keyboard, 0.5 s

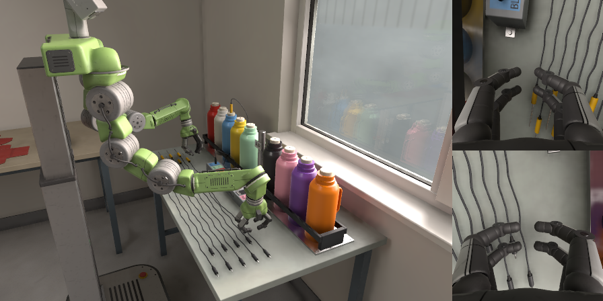R 91 756 1037, 0 96 29, 95 -9 29, 20, tips 18 -18 131, 18 18 130, -18 18 131, -18 -18 131. L -182 720 1664, 21 96 -16, -85 10 -52, 21, tips 19 18 146, 18 -19 146, -18 -19 147, -18 18 147. Base. Camera 791, 0 39 92, 100 1 0

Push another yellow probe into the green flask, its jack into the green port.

R> d26 f8 s83 k15 q6 l1 L> a31 f24 w26 i9 e6 j11
